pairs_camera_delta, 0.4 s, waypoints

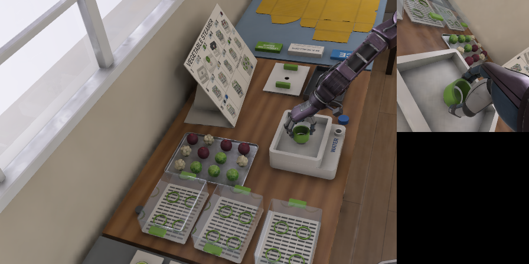R 326 3 1386, 12 73 67, -99 9 9, 46, tips 13 9 104, 20 67 105, 5 67 105, -8 36 47, -18 35 43. Base. Camera 1057, -13 -73 -67

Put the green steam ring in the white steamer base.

position x=+2 y=+9 z=+8 grip=-14 thumb thumb_x=+0 thumb_y=+16 thumb_z=-2 index index_x=-1 index_y=-8 index_z=-1 middle middle_x=+0 middle_y=-9 middle_z=-2 ring ring_x=+0 ring_y=-1 ring_z=+0 little little_x=+0 little_y=+0 little_z=+0
